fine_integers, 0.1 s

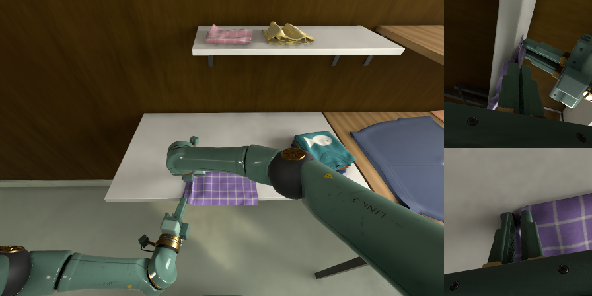R 537 112 777, 38 0 -93, 1 -100 0, 8. L 421 133 773, 98 -14 -14, 14 -1 99, 2. Base. Head 0 48. Camera 155 0 1347, 67 0 -74, 0 -100 0
53684,11164,77750,-30807,-110,-6051,845,42129,13261,77347,13769,12066,10371,207,0,0,0,16,8363

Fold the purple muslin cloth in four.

53619,11175,77697,-30797,-84,-6062,45,42117,13246,77340,13770,12062,10371,435,-10,4,0,14,8363
